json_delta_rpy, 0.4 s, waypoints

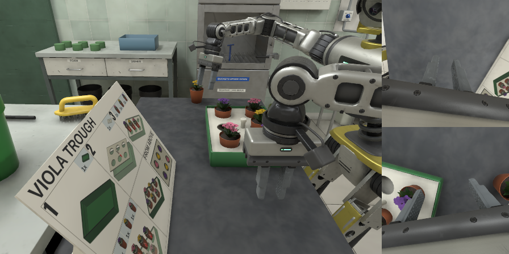R 478 -323 141, 21 17 -96, 33 -94 -9, 84. L 469 320 151, 0 0 -100, 99 -12 0, 25. Base. Camera 658 640 466, -11 -87 -47, -99 12 1

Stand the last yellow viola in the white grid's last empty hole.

{"right": {"position": {"x": 11.8, "y": -152.0, "z": -12.3}, "rotation": {"roll": -9.9, "pitch": 11.9, "yaw": -18.2}}, "left": {"position": {"x": 0.0, "y": 0.0, "z": 0.1}}, "base": {"forward": 0.0, "left": 0.1, "turn_left": 0.0}}
